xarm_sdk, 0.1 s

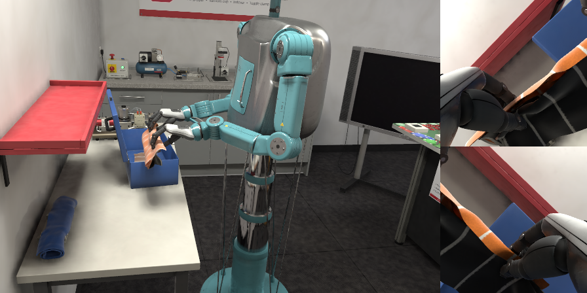R 435 -101 233, 64 4 -76, 76 6 65, 2, tips 15 44 125, 21 61 126, 4 60 126. L 431 75 232, 64 -2 -76, -76 3 -64, 5, tips 15 -45 125, 22 -65 125, 5 -64 126. Base. Camera 528 1374 768, -23 -90 -37, -97 22 6
right.set_servo_cartesian([434.5, -101.2, 232.9, 139.7, 0.3, 94.3])
right.set_gripper_position(14)
right.move_thumb(14.8, 43.7, 125.3)
right.move_index(21.0, 60.5, 126.0)
right.move_middle(3.7, 60.1, 126.1)
left.set_servo_cartesian([430.7, 75.3, 231.8, -139.9, 0.2, -91.8])
left.set_gripper_position(41)
left.move_thumb(14.9, -45.0, 125.0)
left.move_index(21.9, -64.9, 125.5)
left.move_middle(4.6, -64.2, 125.7)
base.move(0.0, 0.0, 0.0)

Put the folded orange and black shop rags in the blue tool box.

right.set_servo_cartesian([434.6, -101.9, 232.8, 139.7, 0.3, 94.3])
right.set_gripper_position(0)
right.move_thumb(17.7, 67.5, 115.5)
right.move_index(20.1, 45.2, 120.3)
right.move_middle(4.7, 51.2, 122.0)
left.set_servo_cartesian([430.7, 74.9, 231.9, -139.9, 0.2, -91.8])
left.set_gripper_position(0)
left.move_thumb(17.0, -67.5, 116.1)
left.move_index(20.1, -51.2, 121.7)
left.move_middle(4.7, -56.6, 122.8)
base.move(1.1, -8.6, 0.1)
